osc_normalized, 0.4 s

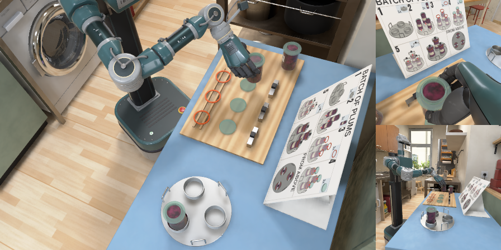R 560 174 150, 25 48 -84, 88 -48 -1, 49, tips 14 11 124, 20 75 125, 3 73 126, -12 67 122, -28 69 109. Camera 1069 -418 1052, -45 26 -85, 63 77 -10

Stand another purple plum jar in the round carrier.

[0.302, -0.493, 0.063, 0.000, 0.000, 0.000, 0.30, 0.000, 0.000, 0.000, 0.000, 0.000, 0.000, 0.000, 0.000, 0.000, 0.000, 0.000, 0.000, 0.000, 0.000, 0.000]
